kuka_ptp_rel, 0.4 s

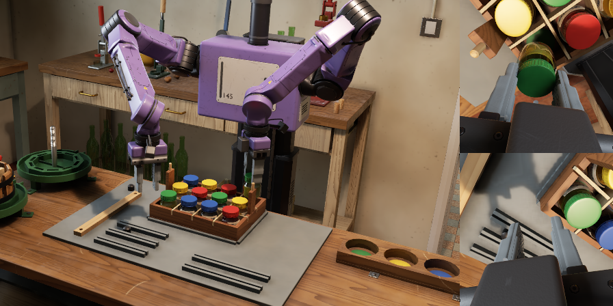R joints 120 20 44 91 104 70 -15, 534 -119 114, 0 0 -100, -70 71 0, 35. L joints 145 21 34 128 -40 -52 31, 375 125 136, 0 0 -100, -74 -68 0, 43. Torso joints 743. Base. Camera 1813 606 789, -87 -34 -36, -38 92 6

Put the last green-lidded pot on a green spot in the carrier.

R: PTP_REL {A1 0.48, A2 2.94, A3 -2.25, A4 -1.49, A5 0.78, A6 0.37, A7 11.01}
L: PTP_REL {A1 -0.06, A2 -0.17, A3 0.14, A4 -0.11, A5 0.10, A6 -0.07, A7 0.11}
L: GRIP(33.0)
